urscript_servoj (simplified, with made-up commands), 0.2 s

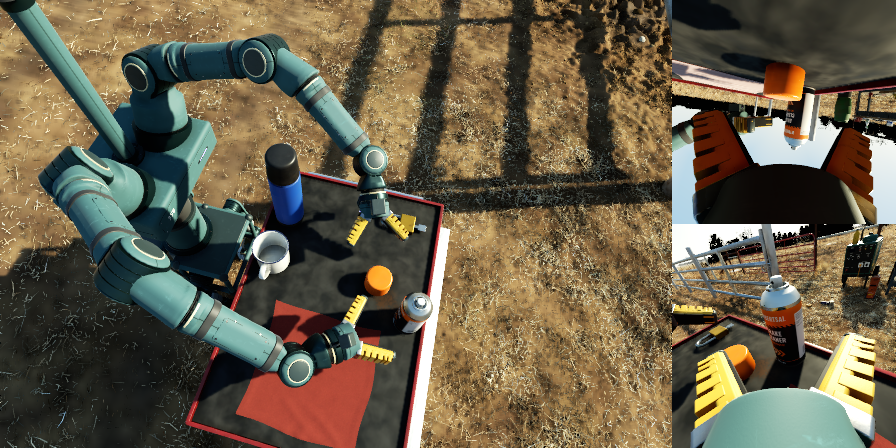R joints 28 57 9 61 75 49 56, 797 -310 105, 76 63 -17, 64 -77 -1, 87. L joints -8 66 6 60 49 36 81, 755 -113 86, 33 -81 -49, 93 38 0, 87. Torso joints 150. Camera 738 -527 936, -10 46 -88, 97 25 2
right: servoj([0.4847, 1.0001, 0.1586, 1.0634, 1.3168, 0.8533, 0.9775])
right: rq_move(1)
left: servoj([-0.1415, 1.1509, 0.1105, 1.0438, 0.8597, 0.6306, 1.4152])
left: rq_move(1)
set_torso([0.150])

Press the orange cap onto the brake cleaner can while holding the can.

right: servoj([0.4795, 1.0334, 0.1651, 1.0262, 1.3189, 0.8570, 0.9667])
left: servoj([-0.1430, 1.1722, 0.1189, 1.0390, 0.8650, 0.6150, 1.4008])
